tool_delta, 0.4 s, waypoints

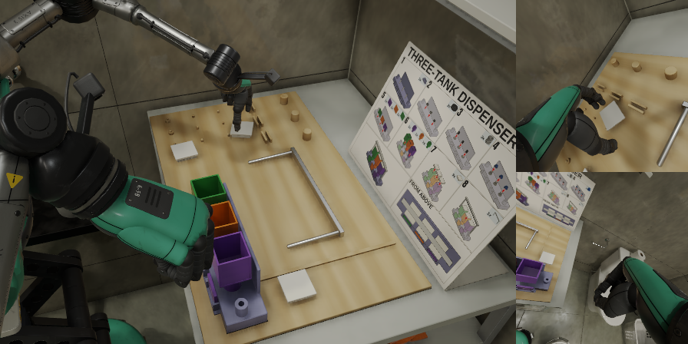R -81 406 290, -1 100 0, 100 1 -3, 0, tips 15 37 123, 18 48 125, 7 44 68, -10 41 61, -22 40 55. L -39 645 901, -1 100 0, -19 -1 -98, 67, tips 15 -6 124, 24 -87 125, 6 -88 126, -10 -40 66, -21 -39 60. Base. Camera 729, 0 68 73, 100 0 0

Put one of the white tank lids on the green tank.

R500500500500501500500t500502499i500502500m500500500r500500500l500500500 L497468536500500490501t500500500i500501500m500500500r500499499l500500500 B500500501
